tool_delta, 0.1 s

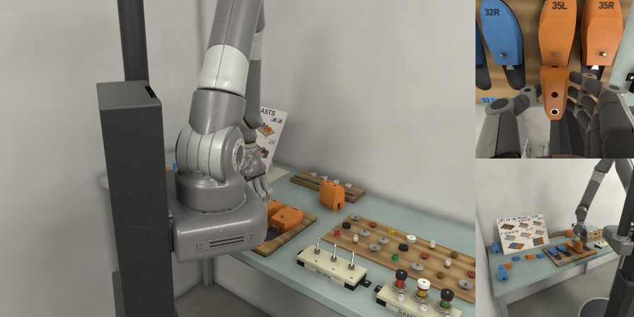R 29 620 1142, 0 100 0, 72 0 -70, 44, tips 0 -35 175, 30 34 178, 0 33 178, -30 30 177. Base. Camera 709, 0 38 92, 100 -1 0

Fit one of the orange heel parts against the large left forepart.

R500501517500500500485t500509498i500494499m500494499r500497499 B500500500
